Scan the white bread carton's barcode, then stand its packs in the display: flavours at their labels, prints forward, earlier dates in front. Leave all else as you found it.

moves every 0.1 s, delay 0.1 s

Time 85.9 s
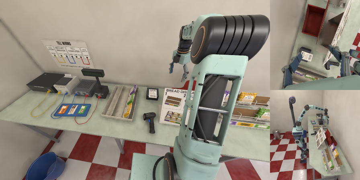C545 R576598388514599505543499410109e543516301

B500526501
B500524500
B500522500
B500519500
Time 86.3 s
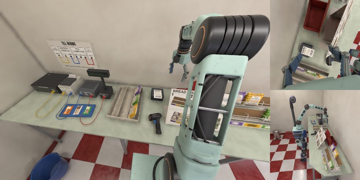C545 R576598388514599505543499410109e543516301

B500517501
B500514500
B500512500
B500509500
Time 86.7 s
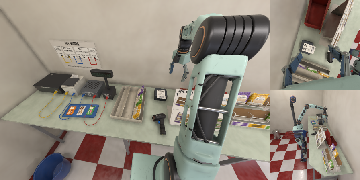C545 R576598388514599505543499410109e543516301

B500506500
B500503500
hold
hold
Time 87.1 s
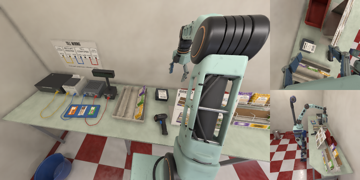C545 R576598388514599505543499410109e543516301

R493504502500504500500
R483508506500508499500
R470514510501514498500
R460520514501519498500
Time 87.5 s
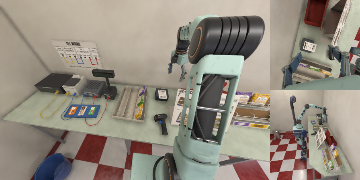C545 R573600389514599504538498408109e541517302

R451525518501521498500
R445529522501522498500
R444530523501518498500
R445530523501513498500
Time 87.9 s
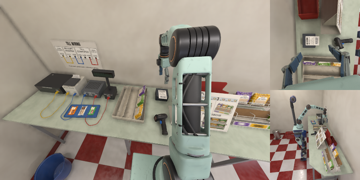C545 R552610397518598500508499400109e531524311

R445531525501511499500
R445532526501509499503
R448533525500509499500
R454535522500508500500
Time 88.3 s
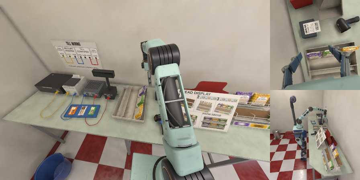C545 R528623407520598497490499401111e519539323

R469541516501505500500
R486543509
R497534503
R502524500
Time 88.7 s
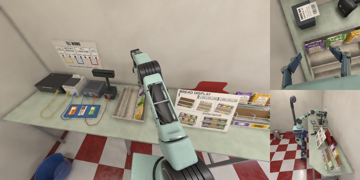C545 R514640415521598495481499402112e512557332

R502512500
hold
hold
hold
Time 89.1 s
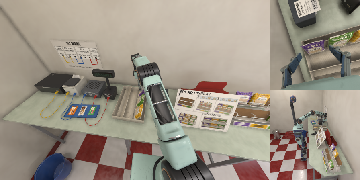C545 R515647415521598496482500402112e512559333

hold
hold
R504507500
R507515500
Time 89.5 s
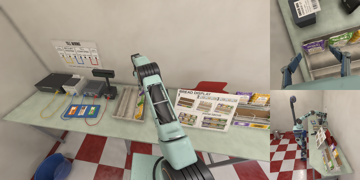C545 R515647415521598496482500402112e512558333

R510521500500500501500
R511523499
R511521498
R509516499
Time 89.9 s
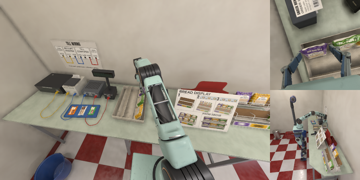C545 R519656414520598496482500402112e514560334

R505509499
hold
hold
R499499500500500500477
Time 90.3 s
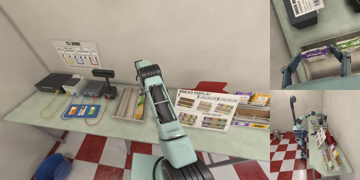C545 R521659414520598496482500402112e514561335

R500500500
hold
hold
hold
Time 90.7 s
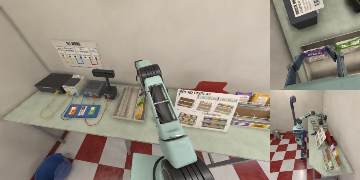C545 R521659414520598496482500402090e514561335

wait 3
R502493500
R503484499
R505471499
R506461499
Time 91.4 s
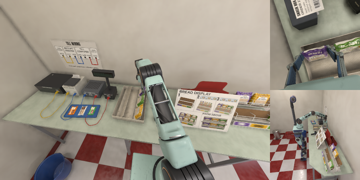C545 R522656414520598496482500402090e515559334

R508449500
R512445499
R525446496500497499500
R540451493500493499500
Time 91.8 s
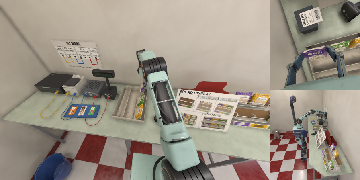C545 R525636414520598496482500402090e517550330

R547456492499492500500
R549458492499493500500
R549459491500493499500
R549460490500493499500
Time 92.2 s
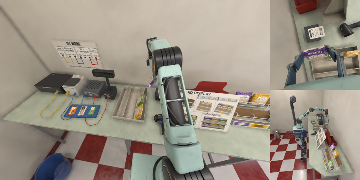C545 R544616410521598499492500400090e526538324

R551461488499491499500
R553464486499488499500
R553466484500486498500
R554466483500485498500
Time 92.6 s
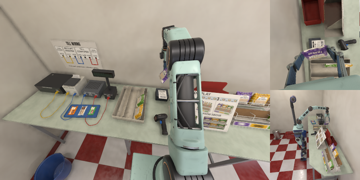C545 R566599405522598501507500400090e536530317

R554468483500484499500
R553471483500484499500
R548474483500486499500
R541477485500488498500
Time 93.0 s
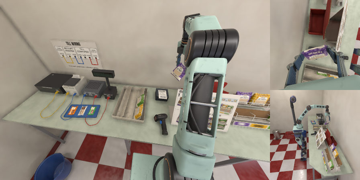C545 R589585397522597507530500405090e545523309

R529483490500491499500
R518489494500495499500
R509495497500498499500
hold
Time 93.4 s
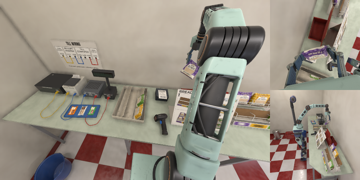C545 R603578392522597511543500410090e551521306

hold
hold
hold
hold
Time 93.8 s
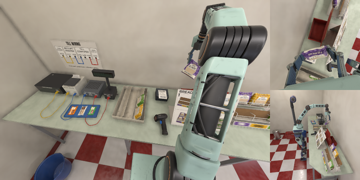C545 R604577392523597511544500410090e551521305

hold
hold
hold
B500496500
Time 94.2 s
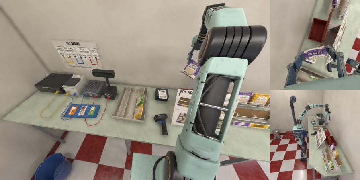C545 R604577392523597511544500410090e551521305

B500491500
B500485500
B501480500
B501475500
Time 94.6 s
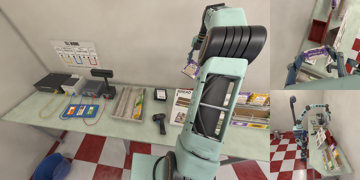C545 R604577392523597511544500410090e550521305

B501471501
B500468501
B500467500
B501465500
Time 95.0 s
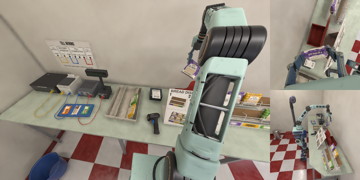C545 R604577392523597511544500410090e550521305

B501464501
B501464501
B500465500
B500466500
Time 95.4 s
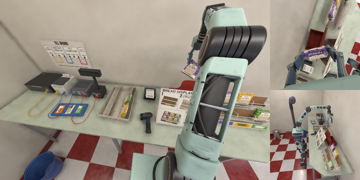C545 R604577392523597511544500410090e550521305

B501469500
B501473501
B501477500
B500482500
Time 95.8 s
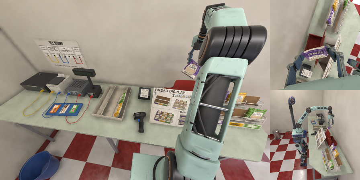C545 R604578392523597511544500410090e550521305

B500487500
B500492500
hold
hold
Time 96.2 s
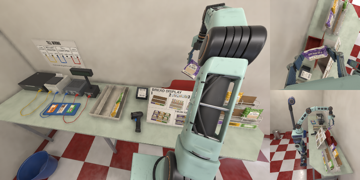C545 R604577392523597511544500410090e551521305

hold
hold
hold
hold
hold
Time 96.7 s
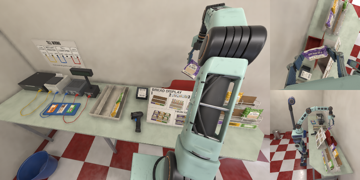C545 R604577392523597511544500410090e551521305

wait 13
R507500498500498500500
R516500495500495500500
R528500491501491500500
R539500488501487499500
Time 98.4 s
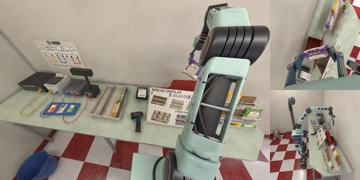C545 R607577391523597511547499412090e553521305

R550500484501484499500
R556500482502482499500
R558502481502481499500
R558504480501480499500
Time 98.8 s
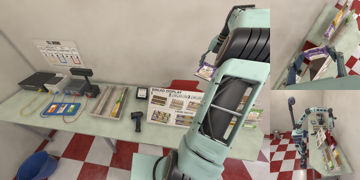C545 R627578384520596518566500425090e563521300

R556513479501479499500
R552523477502478499500
R544534475502480499500
R535543475502484499500
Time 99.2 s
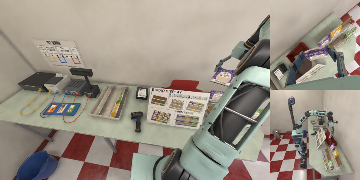C545 R651583375514596525586501449090e578527297

R523551477501486499500
R516555478501486499500
R512557479501486499500
R511555480501487499500
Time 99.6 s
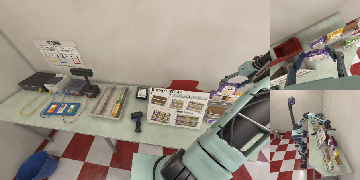C545 R663605365509595530596501471090e588530291

R508550487501491499500
R505542494501496500500
R502531500
R501520502
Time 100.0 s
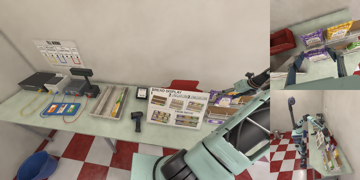C545 R667627359505594532599500484090e595535288

R500509501
R500502500
hold
hold
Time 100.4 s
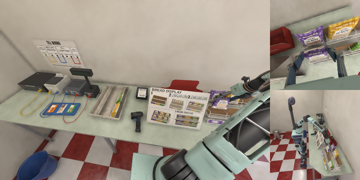C545 R667632359505594532599500484090e596537289

hold
hold
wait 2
R500500500500499500500
hold
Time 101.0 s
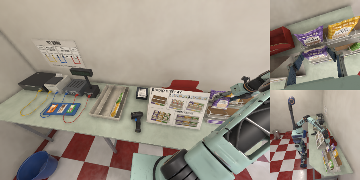C545 R667632359505595532599500484090e596537289

hold
hold
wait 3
R500501500
R500507499
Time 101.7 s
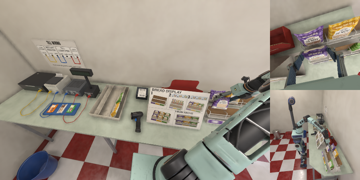C545 R667632359505595532599500485090e596537289

R499514497
R499520495
R498523493500500499500
R498524492
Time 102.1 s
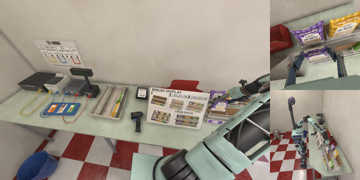C545 R667639358505595532599500485090e597539289

R498523491
R499520492
R499517494500500500519
R499510497
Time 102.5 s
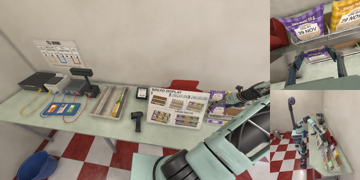C545 R666649354505594532599499485090e599540288

hold
hold
hold
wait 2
R499493495
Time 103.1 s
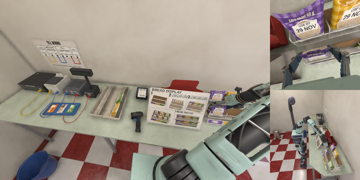C545 R666650354505594532599499485109e600541287

R498484489
R497471483
R495460481500501501500
R493450489500507500500
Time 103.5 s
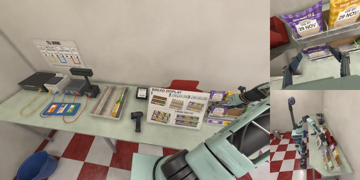C545 R665643349506594532599499485109e597536284

R490443499501514500500
R486440510501519500500
R483438516501521500500
R472443520501520500500
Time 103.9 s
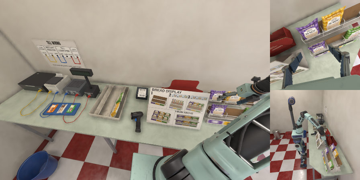C545 R661620348512594533594499467109e584522281

R461452522501519499500
R450465522500516499500
R443479521498513499500
R439487521498511499500
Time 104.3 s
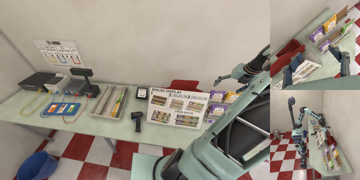C545 R645598357522593530581499442109e565512281

R436491521498509499500
R435492520498509500500
R435494519498510500500
R436496517498510500500
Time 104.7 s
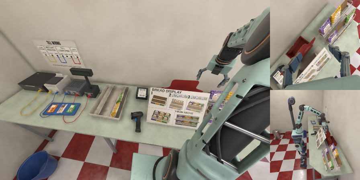C545 R617594367528593523571496430109e550507280

R435497515498509500500
R433500512498509500500
R432503509499510500500
R432506506500511499500
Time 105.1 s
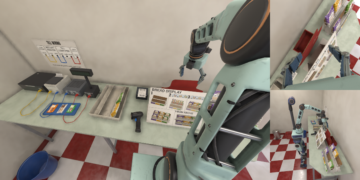C545 R589592373531593516560494421109e541506280

R434507503502512498500
R432511501503513498500
R433513498502512499500
R433515495502512499500
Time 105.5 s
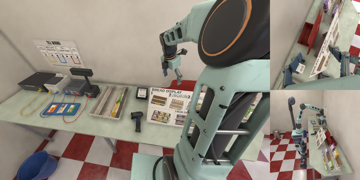C545 R559596375537592513545494411109e533507282

R435516493503512498500e484506512
R435518491503512498500
R436519491502513499500
R435520491502513499500
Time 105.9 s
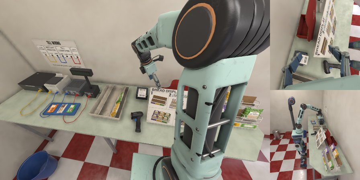C545 R530602372542590509528497404109e525509287

R435521491503513498500
R437521490502512498500
R438523490501510499500
R438524490501509500500
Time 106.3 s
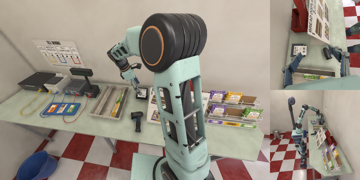C545 R502611368546589504509499400109e512516296

R437525490501509500500
R438526490500509499500
R439528490500509499503
R441529490500510500500
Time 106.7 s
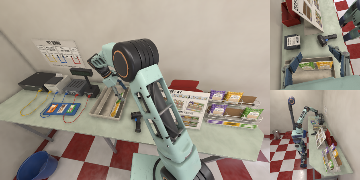C545 R474622364547588498494500400109e495529304

R446531490500510500500
R464538493500506500500
R483543496
R497535498e496514507
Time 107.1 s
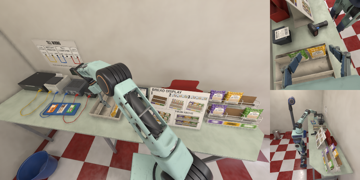C545 R453636360548587491481500402112e480548309

R501524499
R502512500
hold
hold
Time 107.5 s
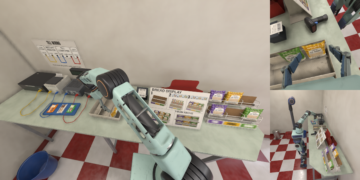C545 R452648359548587491481500402112e478553311

hold
R503507501
R507514501
R510520500
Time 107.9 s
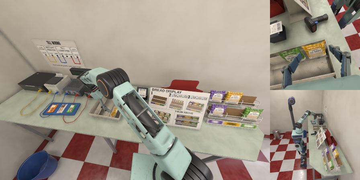C545 R452649360547588491482500402112e478553311

R511521499
R511519498
R509515498
R505509499
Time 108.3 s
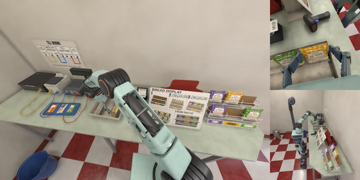C545 R457657359548587491482500402112e479554313

hold
hold
R500499500500500500477
hold
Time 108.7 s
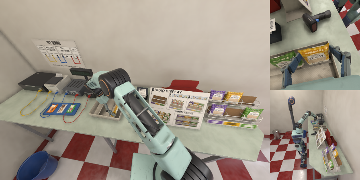C545 R458660359548588491482500402112e479554313

hold
hold
hold
hold
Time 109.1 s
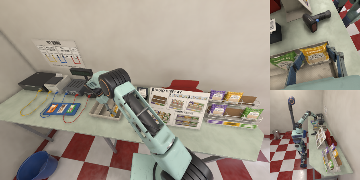C545 R458659359548588491482500402090e479554313

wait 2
R502493499
R503482499
R505469499
R506459500
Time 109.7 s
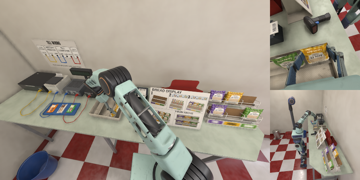C545 R459654359547588491482500402089e480551312

R510448501
R515442503499498500500e520469491
R529444507499494499500e527465489
R542450510500491499500e531464486
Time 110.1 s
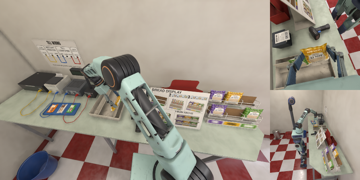C545 R465632360547588493484500401090e487539308

R549454510500490499500
R551455511500489498500
R552458511499490498500
R554461511499491499500
